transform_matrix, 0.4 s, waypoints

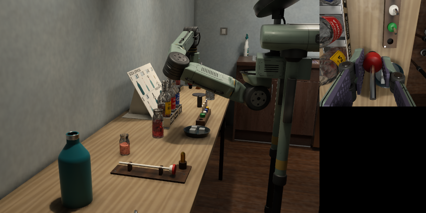R 548 -257 234, -1 0 -100, -100 2 1, 27. Base. Camera 257 1450 558, 25 -93 -26, -97 -26 0
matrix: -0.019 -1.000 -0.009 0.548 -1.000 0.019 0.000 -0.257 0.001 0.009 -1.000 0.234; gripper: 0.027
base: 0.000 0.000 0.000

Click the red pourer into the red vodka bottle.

matrix: -0.018 -1.000 -0.001 0.636 -1.000 0.018 -0.001 -0.283 0.001 0.001 -1.000 0.293; gripper: 0.001
